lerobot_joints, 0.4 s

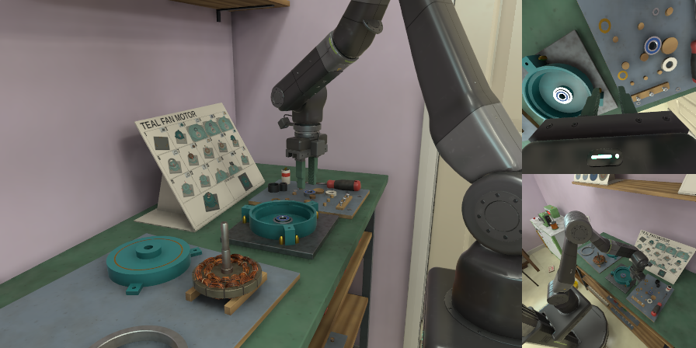R joints 28 38 84 0 57 -6, 474 -297 92, 0 0 -100, -38 -92 0, 34. Torso joints 454. Base. Camera 187 648 403, 39 -88 -28, -92 -40 -3
{"j1.pos": 28.2, "j2.pos": 38.3, "j3.pos": 84.4, "j4.pos": 0.1, "j5.pos": 57.0, "j6.pos": -5.6, "grip.pos": 31, "t1.pos": 454.1, "forward.pos": 0.0, "left.pos": 0.0, "turn_left.pos": 0.0}

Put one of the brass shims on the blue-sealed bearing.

{"j1.pos": 31.8, "j2.pos": 43.8, "j3.pos": 83.4, "j4.pos": -0.3, "j5.pos": 52.4, "j6.pos": -7.4, "grip.pos": 31, "t1.pos": 454.1, "forward.pos": -0.1, "left.pos": 0.0, "turn_left.pos": 0.0}
